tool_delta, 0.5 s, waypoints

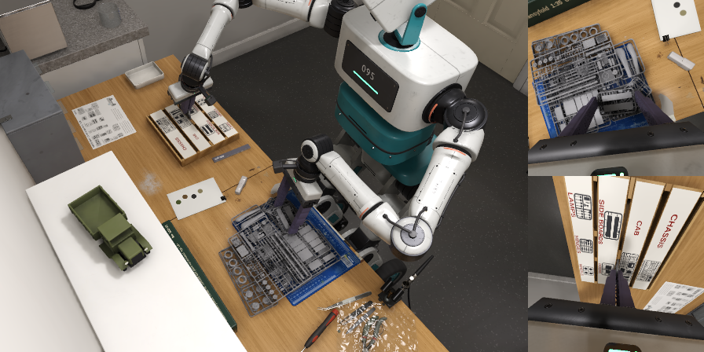R -230 1066 1102, -23 92 33, -81 1 -58, 3. L 87 1087 703, -24 96 -13, -38 3 92, 88. Base. Camera 1127, 2 79 61, 100 -2 0

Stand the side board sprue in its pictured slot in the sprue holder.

R499500502500502500521 L500500500500500500493 B500500500
